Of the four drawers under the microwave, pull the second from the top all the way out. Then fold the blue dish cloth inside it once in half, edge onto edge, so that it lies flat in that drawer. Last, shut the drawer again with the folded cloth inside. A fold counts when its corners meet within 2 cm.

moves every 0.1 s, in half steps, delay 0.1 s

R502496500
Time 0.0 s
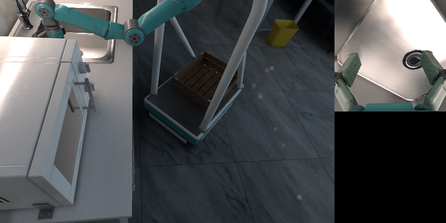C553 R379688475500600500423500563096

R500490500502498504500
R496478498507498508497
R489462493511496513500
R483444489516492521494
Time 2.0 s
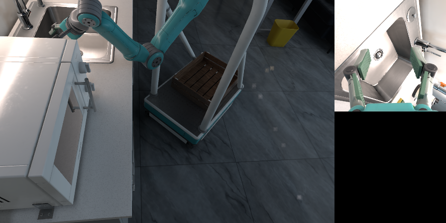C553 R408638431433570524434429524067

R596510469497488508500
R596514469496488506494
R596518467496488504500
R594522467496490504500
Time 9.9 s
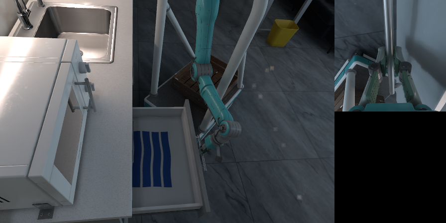C553 R572742370471596497405471491011

R595500509501500480500
R583500508501500484500
R563500505501500488500
R544500505
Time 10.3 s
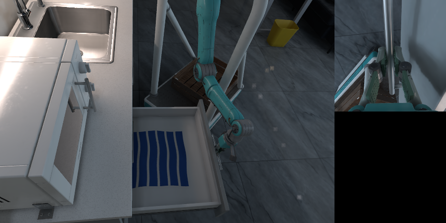C553 R591742372482598498402482490011

R534500503
R530500504
R528500504
R526500502
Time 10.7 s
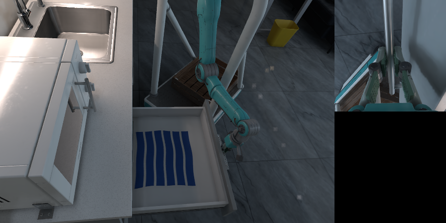C553 R599742372483599499402483490011

R516500501
R510500501
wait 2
R510500501500500498517
hold
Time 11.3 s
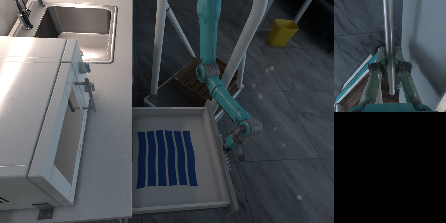C553 R600742373483599499402483490011

hold
hold
hold
R498496500
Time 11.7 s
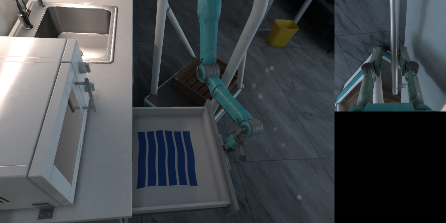C553 R602742373484599499402484490028

R498488500500500498500
R502472502500500496500
R504450502500500494500
R504426500499502492500
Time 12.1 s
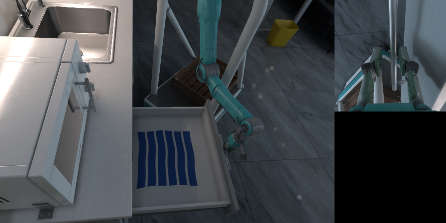C553 R602738373486599499401486490028

R506412496493508490500
R508410493485516491500
R501422488483524491500
R493440480487528491500
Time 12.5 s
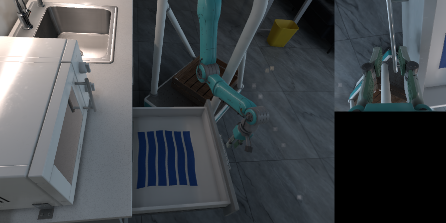C553 R604720371493599492400493499028

R482460479492530495500
R476478480498532496500
R472490478502534498500
R470496476504534498500
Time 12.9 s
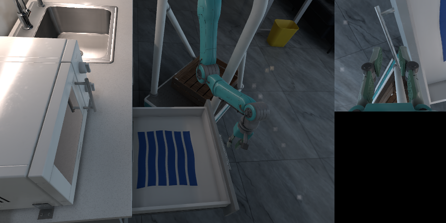C553 R599713366495599489403497523028

R470498476504534498500
R468498474502534498500
R468498476502534498500
R468498476502534498500
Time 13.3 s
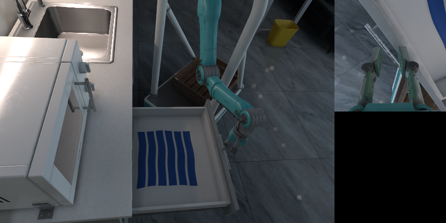C553 R592713360494600493412498548028

R468496476502534498500
R468498476504534498500
R468498474502534496500
R468498476502534496500
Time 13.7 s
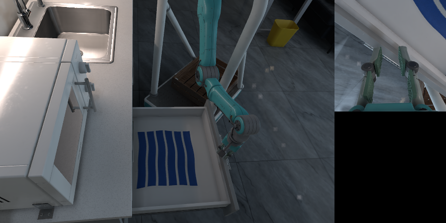C553 R585713354495600497428498569028

R468500476502534498500
R470502478502534498500
R466512474502534498500
R459524467502534498500
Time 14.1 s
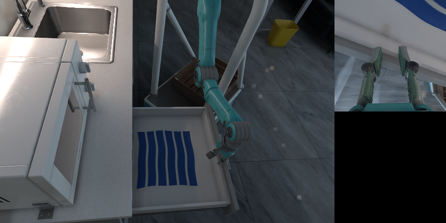C553 R579714349497600500446498584028

R453538461500534498500
R449552458498534498500
R447560458496534498500
R449558458496532498500
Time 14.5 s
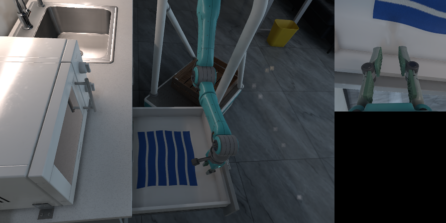C553 R568725339499600502473498596028

R459548465496526498500
R470534476496520498500
R483518487498512500500
R494506496
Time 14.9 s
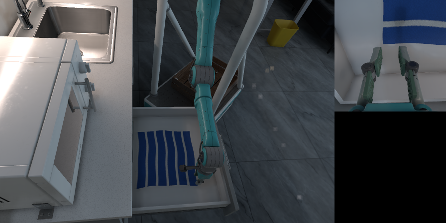C553 R559735332500600501492499600028

R500498500498500500500
R500496502
hold
R500506502
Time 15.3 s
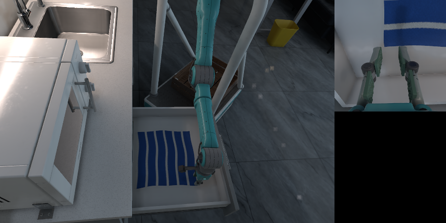C553 R559735332500600500492500600028

R502524502
R504534500
R502536500
R502534502
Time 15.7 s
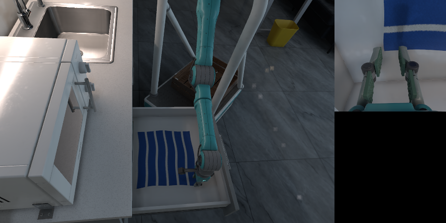C553 R559742332500600500492500600028

R500530502
R500518502
hold
R500502506500500500490
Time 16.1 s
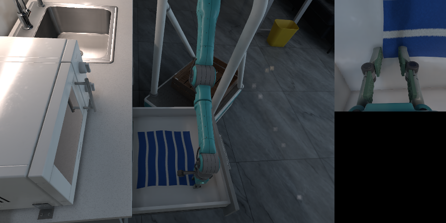C553 R560747332500600500492500600028

R499502508
R499502512498500500482
R499502514
R499502514500500500490
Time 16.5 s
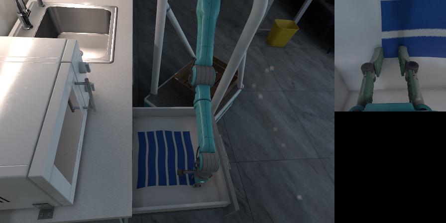C553 R559747333500600500492500600026

R499502512500500500490
R499502510500500500495
R501502508500500500493
R500502506500500500492
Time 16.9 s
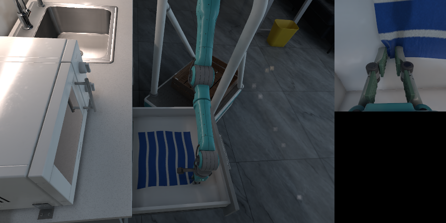C553 R559747334500600500492500600016

R500502504500500500495
hold
hold
hold
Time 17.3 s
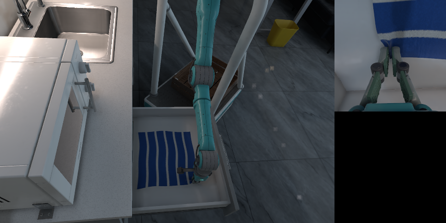C553 R559747335500600500492500600005

hold
hold
R499486510
R499470518
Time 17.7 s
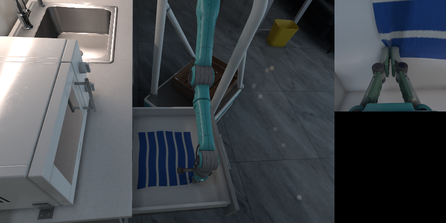C553 R559747335500600500492500600002

R499454520
R498446524
R498444526496500500500
R498446530492500499500
